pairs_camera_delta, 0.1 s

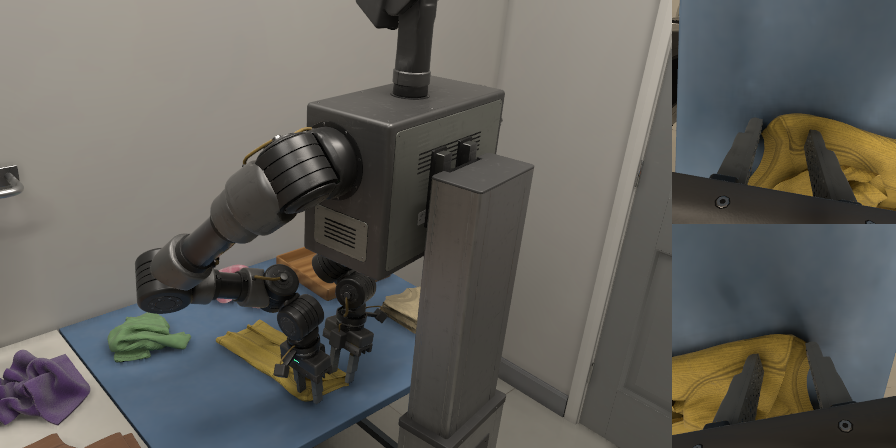R 13 339 1506, -15 94 30, 72 31 -62, 40. L -58 367 1438, 7 86 51, -72 -32 62, 40. Base. Camera 1755, 4 -91 -41

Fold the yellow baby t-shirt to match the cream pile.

R: position x=+0 y=+2 z=+1 rotation rx=+0.1 ry=-0.1 rz=+0.1 | L: position x=+0 y=+3 z=+1 | base forward=+0 left=+0 turn_left=+0.0
